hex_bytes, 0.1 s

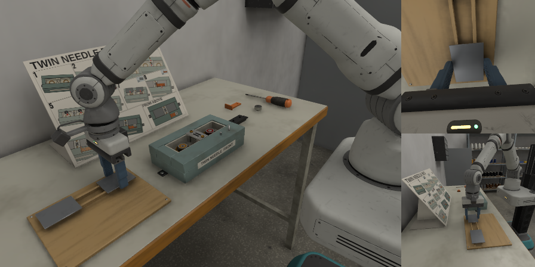R -218 400 515, 0 100 0, -72 0 69, 55. Base. Camera 1229, -2 49 87, 100 4 0

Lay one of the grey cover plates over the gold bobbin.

8018017CA80080080095E800800800
